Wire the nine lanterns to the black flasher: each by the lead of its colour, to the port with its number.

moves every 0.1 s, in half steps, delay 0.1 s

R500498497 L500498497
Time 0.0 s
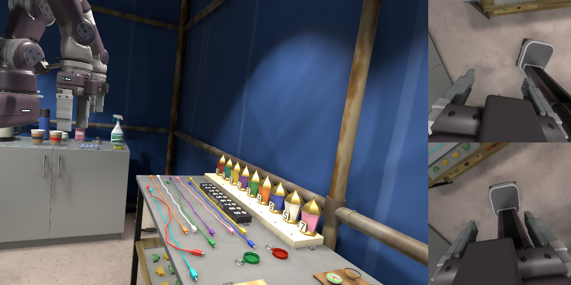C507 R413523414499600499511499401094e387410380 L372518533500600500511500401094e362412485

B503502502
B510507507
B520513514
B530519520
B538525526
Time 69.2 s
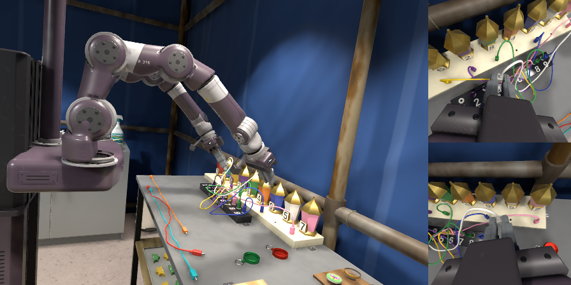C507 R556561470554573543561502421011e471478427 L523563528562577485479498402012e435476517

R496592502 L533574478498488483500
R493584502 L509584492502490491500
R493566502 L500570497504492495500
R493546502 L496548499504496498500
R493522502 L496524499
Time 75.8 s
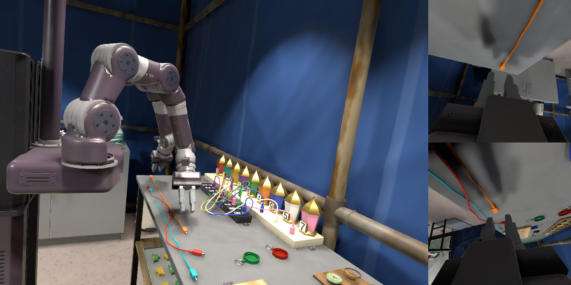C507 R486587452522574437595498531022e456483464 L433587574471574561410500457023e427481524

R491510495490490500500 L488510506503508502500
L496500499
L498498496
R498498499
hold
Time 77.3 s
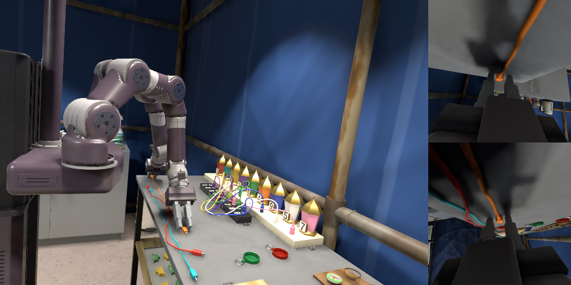C507 R487596445529570435591500541022e461489468 L428596582471571564409499459023e427490530

hold
hold
R500502497500500500478 L500502497498500499478
hold
hold
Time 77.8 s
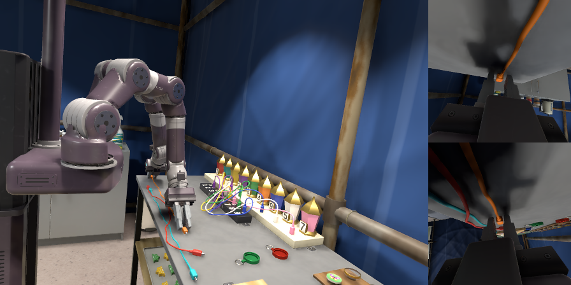C507 R487596445529570435591500541011e461489468 L428596582471571564409499459016e427490530

hold
hold
hold
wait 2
R506482502506506499500 L511476493502498497500
R511460509512514497500 L520448488504492495500
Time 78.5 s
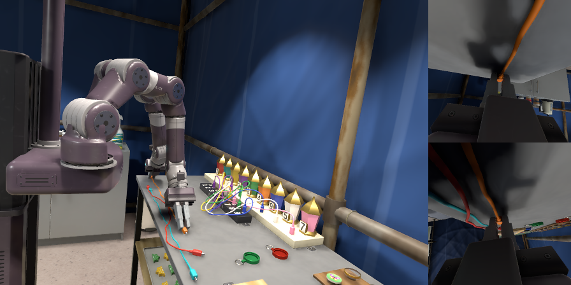C507 R488595446528571436592499539011e461487467 L429595581471571564409500459012e427489529

R513438513519524495500 L522422482503478492500
R516424515525532494500 L526408477503468487500
R518420516531538496500 L531408474496464479500
R521424519532540498500 L538416471489462476500
R529430528535538497500 L551434464480466471500
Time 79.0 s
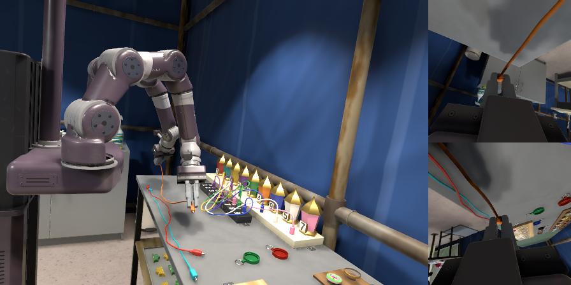C507 R493575451514585449599489508011e461467453 L438572576466577554425512435012e425470523

R537440537538536497500 L565454457473470463500
R545460546541532497500 L571472452468476460500
R552476554544530496500 L575484450464480459500
R554484558542526498500 L577490448462484457500
R557488560542522498500 L578492450462484457500
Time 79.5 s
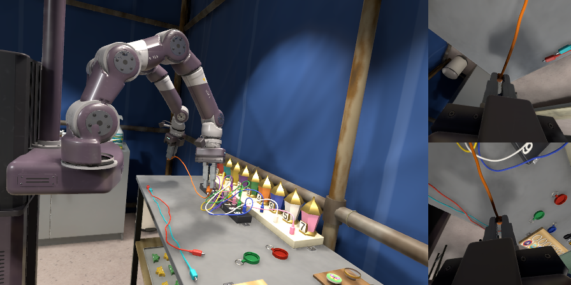C507 R506565465505598483596491473011e464459444 L457565563489597522446513417012e422461522

R557490560544520496500 L577490451464486456500
R557490560543518494500 L578488450465486457500
R557492560542516492500 L577488448468486457500
R557492560539516493500 L577490448468488457500
R554492561540514491500 L577488451471488456500
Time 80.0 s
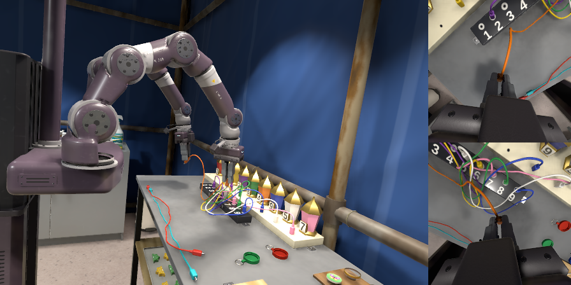C507 R522563482510597520589501454011e471462441 L478563549525596492462503408012e421460524

R556492562539512490500 L577488451474488459500
R557490560537512486500 L576486453478486460500
R554492561535512485500 L576488453481486462500
R554496561533512480500 L574492452487488464500
R554506561530512478500 L571500452490488467500
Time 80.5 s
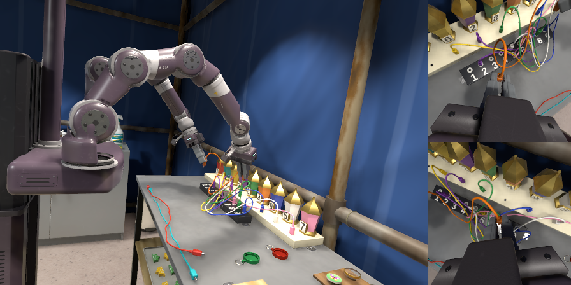C507 R538561499526583549584506445011e476471442 L499561536558579481474496404012e422467521

R543532549521512481500 L561526459494484475500
R530560536514510483500 L546554470500482484500
R514576521509506489500 L525572484502484491500
R499576507e501550506 L505578494504488495500e517562495
R494562501500500497500e513524510 L497566498505492497500e518546499
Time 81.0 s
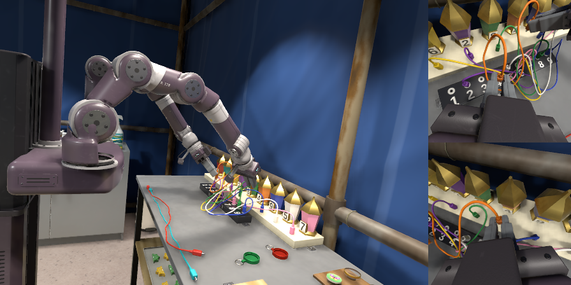C507 R546576508540573556580503440011e478489446 L510576529570571489486498401012e426484517

R494546501500500497500e511514512 L497546500506496499500e514534501
R494524501 L498524499503498500500e507518501
R496506499
R495500496
hold
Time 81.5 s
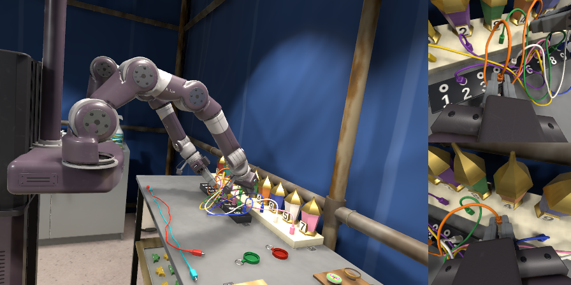C507 R546582508541572556580502440011e480492448 L509583529570571492488500401012e428488517

hold
hold
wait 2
L500498497
hold
hold
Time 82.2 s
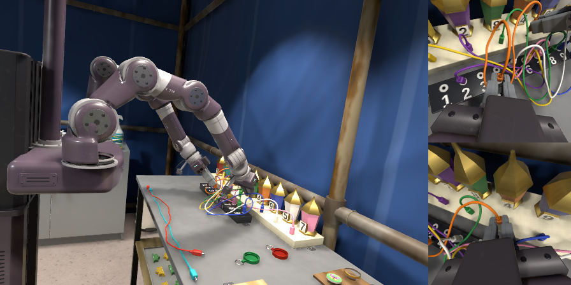C507 R546582508540572556580502440011e480492448 L510583529570571492488500401012e428488517

hold
R498506499 L497510500
R500514497 L500520500
R500510497 L512514502
L524502501
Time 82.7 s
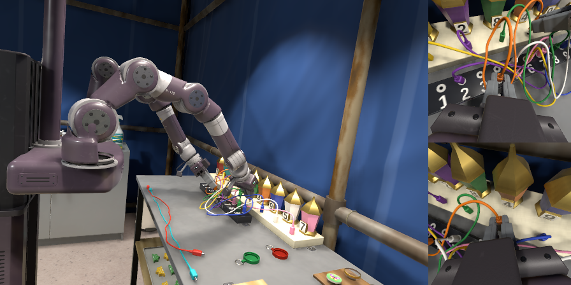C507 R546584508540572556580502440011e481494448 L511586530570571492488500401012e430491517

L529498502
L526498503
R498502499 L516496502
R498504499 L506496499
R497508498 L498502499
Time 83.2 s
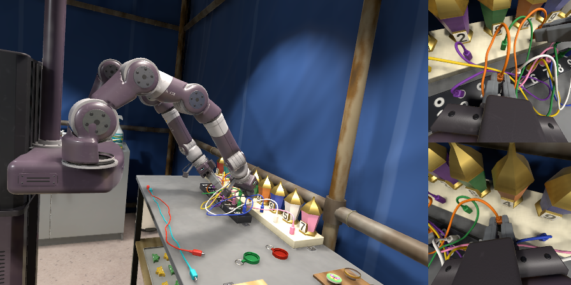C507 R546585508540572556580502440011e481494448 L517586530570571492488500401012e434492518

R497512498 L498510499
R498518499 L498518499
R498524499 L498524499
R498536499 L498538499
R497544500 L500544500
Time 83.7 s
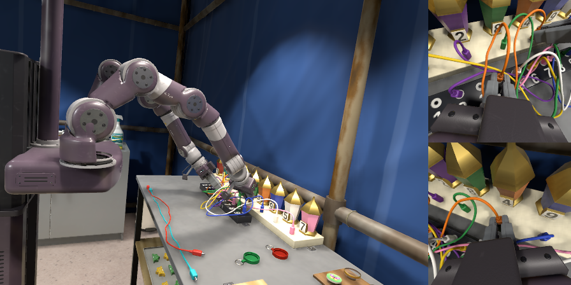C507 R546587507542570557580502439011e481499447 L517588530572569492488501401012e434496518

R497542500 L500542500
R497532500 L500534500
R497518500 L500520500
R497506500 L500506500
R497502500 L498504499
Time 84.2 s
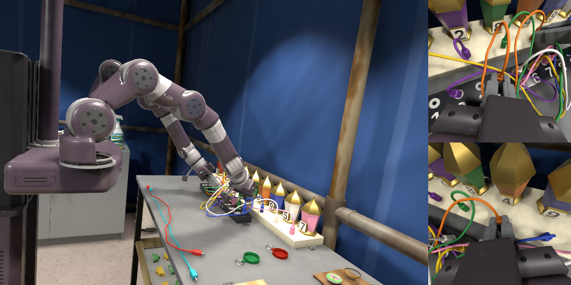C507 R546588507541571557580502440011e481498447 L517589530571570491488500401012e434496518

hold
hold
R497502500499500502516 L500504500500500503511
hold
L498502499
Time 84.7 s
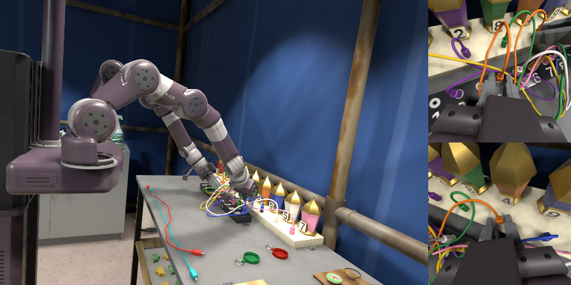C507 R546589508541572556580502439027e481498448 L517590530570571492488500401023e434495518

hold
R495492496 L496492499
R493470492503500500500 L493474499500500497500
R490442487503498500500 L487450500498502496500
R485414480503490500500 L479432501498506499500
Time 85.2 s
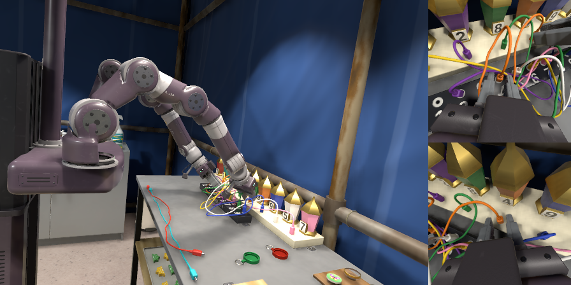C507 R545582506540572557580503440027e479492446 L516584530571570491488500401023e432491518

R480402474500484500500 L476420501497510500500
R474412462492480501500 L474422500496516502500
R467432451484478500500 L472430500498520506500
R464460439476476501500 L460444502498520512500
R458482431468476502500 L446460501500518516500
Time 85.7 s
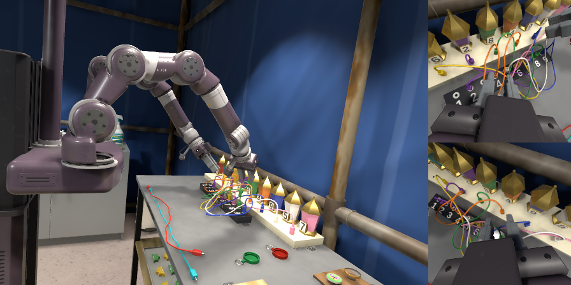C507 R538562495529577556590498456027e475470438 L508565531566572480474497404023e426473520

R456496427463478501500 L438478502503518522500
R458502428462478500500 L432492499503518528500
R456506430459478501500 L432500499505516532500
R456508430456476498500 L432506499508516535500
R459506429455476495500 L430508498513516536500
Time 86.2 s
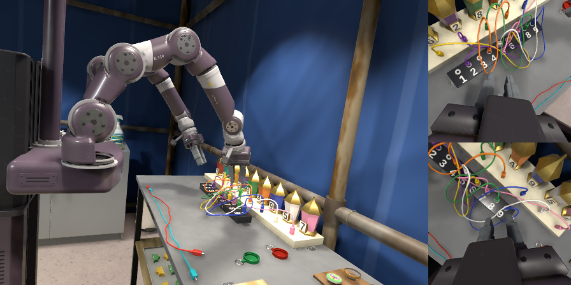C507 R526562475520593529597485480027e471458436 L490562531542587475460493409023e424462521

R459504429454476494500 L430506498514516537500
R458504428451474494500 L429506500519516538500
R456506430448472492500 L428508501521516537500
R459504429447472489500 L429506500524516537500
R459506429447470489500 L429508500527516540500
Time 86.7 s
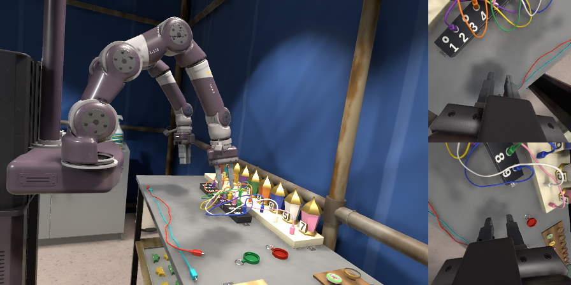C507 R515564456525596491596476514027e464454437 L471564531507599488449493414023e424456517

R459510429447468489500 L432514499531518538500
R461516431449464487500 L433520501534522535500
R464526436452460487500 L436528500534526532500
R463534440453458488500 L442536500535528530500
R465542444459456491500 L446544501534532527500
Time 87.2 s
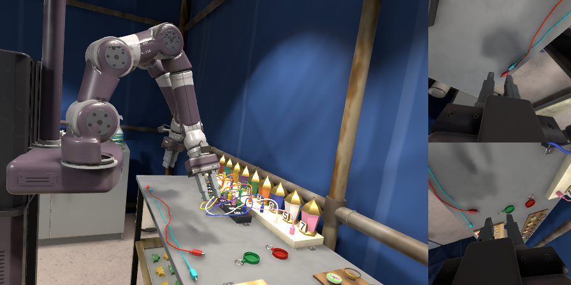C507 R504570438544581461581483556027e458459442 L453571532477595520432500426023e428458510

R467546445467454494500 L452548500534536525500
R468546447472456496500 L454546500534538522500
R468546447477458500500 L456544498531542519500
R470544451486462502500 L458544498528542517500
R472542458493470502500 L464538500524540514500
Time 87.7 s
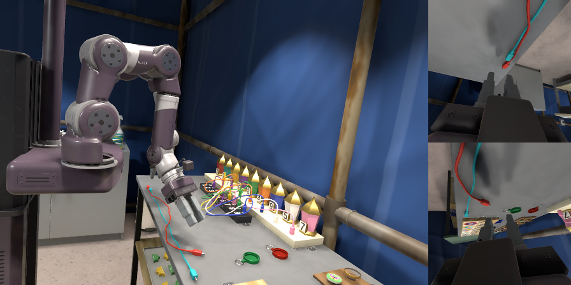C507 R496583423562570465551498586027e458473442 L441584532474578557410502457023e436472499

R478532467496480502500 L473528499517532511500
R483520476499486502500 L481520498509522507500
R490510490e499510482 L487510500505512504500
R497502498 L494502501
R500498500500500500500
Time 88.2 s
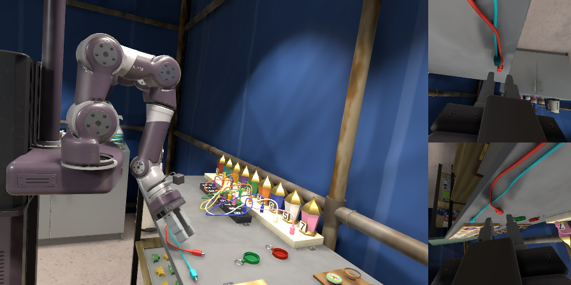C507 R492589418565571471540500591027e459479438 L436589532481571568403499474023e437479493

hold
hold
L494506511
R500500500 L490514523
R509506495 L489518524
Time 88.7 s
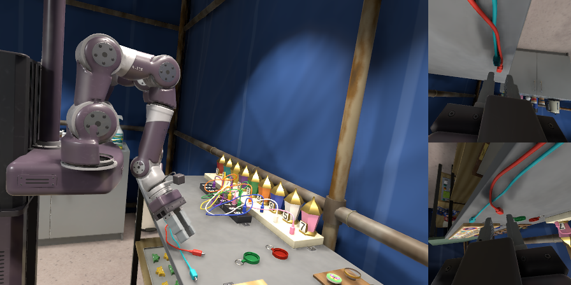C507 R493589418565571471540500591027e459479438 L435590534481571568403499474023e437481495

R520516491 L489516524
R524520489 L492514517
R523520490 L495512509
R516518492500498500500 L496510505
R508516496 L499506502
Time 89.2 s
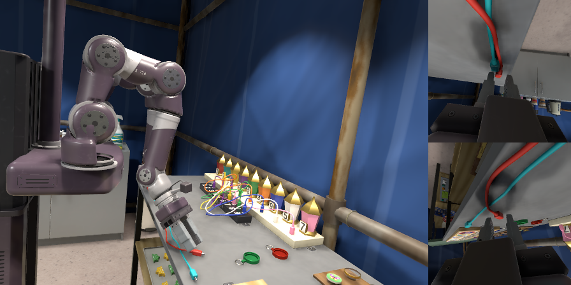C507 R498594416564571471540500591027e464483435 L434594538481571568403499474023e438484498

R501512498
R498508499 L498500499500500500478
R498504499 L500500500
L502500501
hold
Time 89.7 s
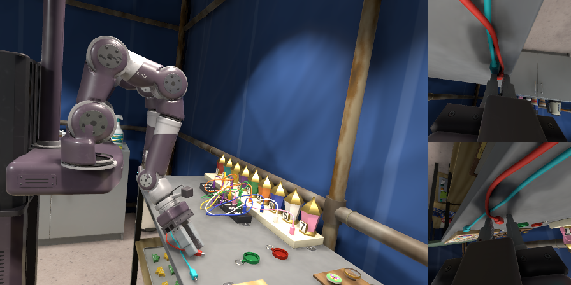C507 R499596415565571472540500592027e466486434 L434595538481571568403499474012e438485499

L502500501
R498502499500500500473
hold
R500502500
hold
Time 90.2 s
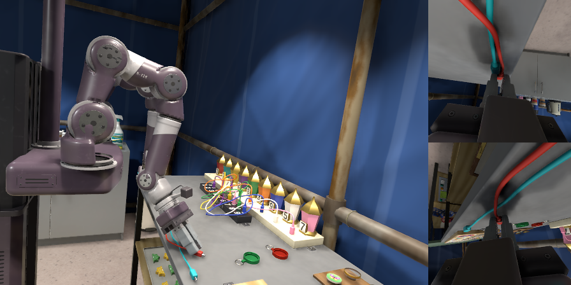C507 R499596415565570472540500592011e466486434 L434595539481571568403499474012e439485499

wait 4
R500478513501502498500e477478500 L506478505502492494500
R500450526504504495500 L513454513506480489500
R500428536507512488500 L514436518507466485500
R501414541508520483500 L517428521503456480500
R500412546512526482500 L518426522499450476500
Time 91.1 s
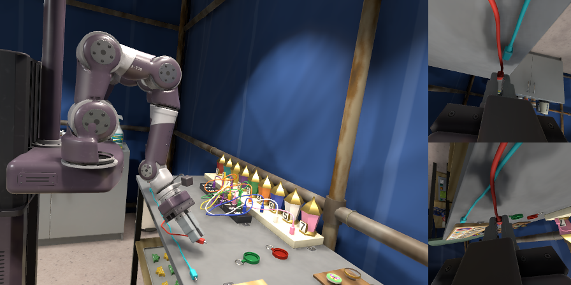C507 R500584421568567470545494589012e456474438 L437584542475571566410509456012e435474503

R501418550519530479500 L520430523496448473500
R503430561525534481500 L528436530492448471500
R502444575531536486500 L534446537488448470500
R504464592536534493500 L542460546483450466500
R505480601540534498500 L552474554481454462500
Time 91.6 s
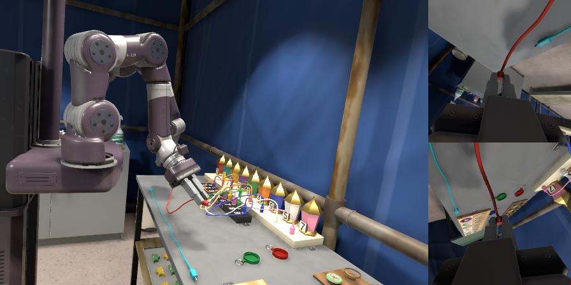C507 R500566439568564464566467567011e447462442 L446568550468584544447523418012e428461514

R505488603543534504500 L556484558483460461500
R505492606548534507500 L558488559484464459500
R505490606548532510500 L556490558484468456500
R504490605548532513500 L556492558485472458500
R504490608550530514500 L556492558487474459500
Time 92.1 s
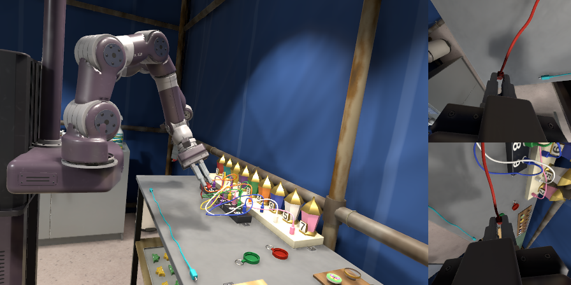C507 R502563468553581475584452525011e449460448 L462564566492598520490519402012e426460527

R504490608550528514500 L559490557488476457500
R505490606550526517500 L559490557491478457500
R505490606550524517500 L559492557494480457500
R505490606550522517500 L561492556495484458500
R504490608551518520500 L561490556498484458500
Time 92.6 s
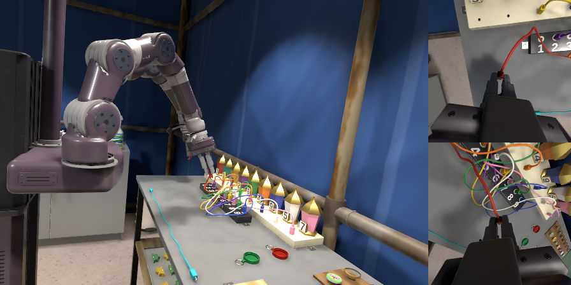C507 R503561498537593503591464481011e453461453 L479562584527596511517507402012e425465538

R505490609552514518500 L561490556501484460500
R505490609552512515500 L561492556505486461500
R505490609551510513500 L561496556510488462500
R505494606552508508500 L558502556512488466500
R504518595547508504500 L548530543510490475500
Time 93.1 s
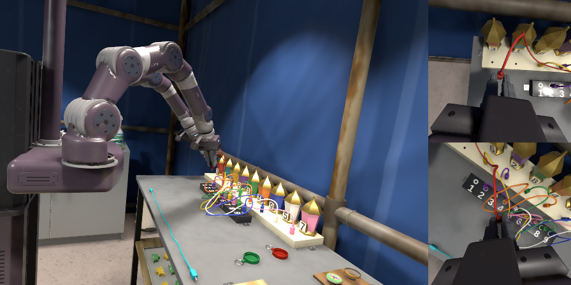C507 R505559529526587542591492459011e458467459 L496561601557580520532501405012e426477545

R505546578538508500500 L536560529509492482500
R504572547528504497500 L523576513507496491500
R500588516517502495500 L508580499504498495500
R498574499509502495500 L500566490
R497554495505502497500 L499548489
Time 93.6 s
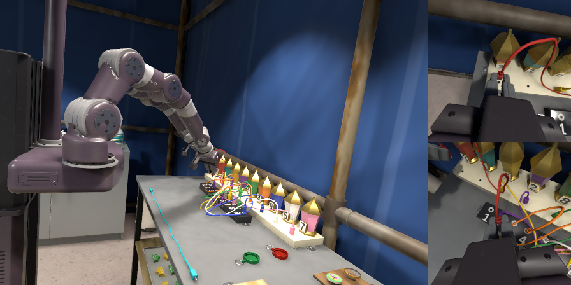C507 R506577543529573561589502454011e457495460 L502578608565571528538502407012e428498548

R497528495 L499526492502502501500
R498508496 L499508494
hold
hold
hold
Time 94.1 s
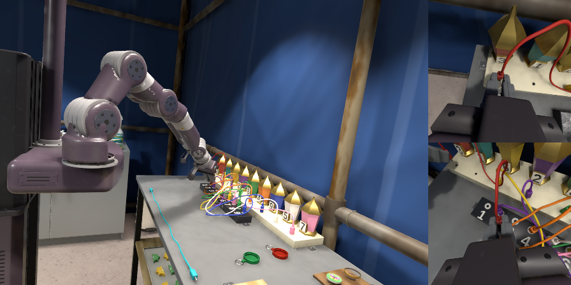C507 R505582543530572562589502454011e457500459 L503583607565571528537503407012e429501548

hold
L498498496
L499496494
hold
L498498496
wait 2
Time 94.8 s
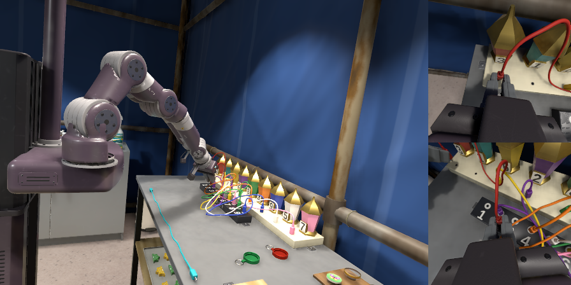C507 R505582543530572562589502454011e457500459 L502583607565571528537503407012e429501547

hold
R498510499 L500506497
R501520498 L500512497
R507516495 L498508499
R513504490
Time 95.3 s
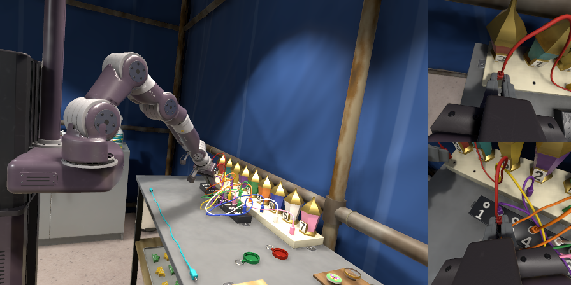C507 R506585542530572562589502454011e457503459 L503585607565571528537503407012e429502547

R521496486 L498498496
R526498483
R525498484
R517498488
R509498492 L498500499
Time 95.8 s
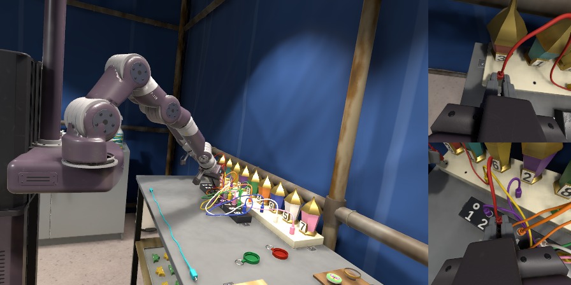C507 R512585539530572562589502454011e460504457 L503585607565571528537503407012e429503547

L498504499
R498502499 L500506497
R498510499 L500510497
R500518497 L500516497
R498526496 L498522496
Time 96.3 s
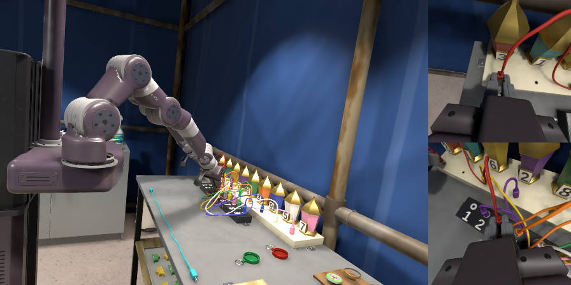C507 R513586539531571563589502454011e460507457 L503587607565570528537503407012e429505548

R498538499 L498534499
R498542499 L498540499
R498536499 L498534499
R498534499 L498532499
R497520500 L498518499
